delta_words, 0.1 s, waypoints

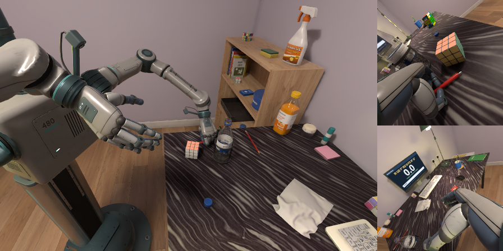R -87 232 327, 67 51 54, 47 27 -84, 93, tips 15 -10 122, 21 103 119, 4 105 123, -13 105 119, -28 101 98. L 94 628 678, 0 100 0, -30 0 95, 0, tips 18 -38 103, 19 -57 103, 7 -32 74, -8 -28 68, -17 -30 59. Camera 623, 1 60 80, 100 -2 0

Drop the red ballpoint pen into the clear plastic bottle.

R right 0 L up 5 cw 1 open 1t500498499i501504499m500499498r500500498l500499500
